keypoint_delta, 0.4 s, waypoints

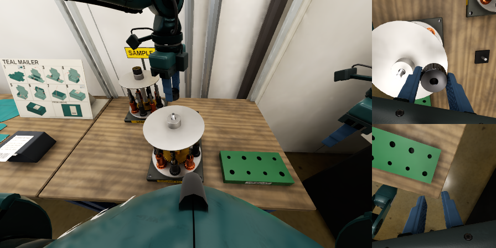R 379 257 193, 0 100 0, 88 -1 47, 26. L -41 209 333, 0 100 0, 36 0 93, 40. Base. Camera 485, 0 72 69, 100 0 0

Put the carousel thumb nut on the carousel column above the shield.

R500500500 L503500459475500467525500537
